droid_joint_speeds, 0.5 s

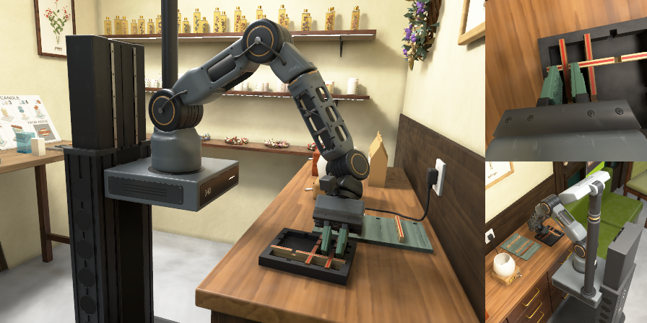R joints 8 51 98 117 -49 137, 518 -193 855, -4 -67 -74, -100 7 0, 17. Torso joints 531. Base. Camera 558 -862 1156, -32 93 -20, 94 34 3

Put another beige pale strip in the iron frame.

[-0.06, -0.18, 0.05, 0.12, -0.08, -0.13, 0.72, 0.000, 0.000, 0.000, 0.000]
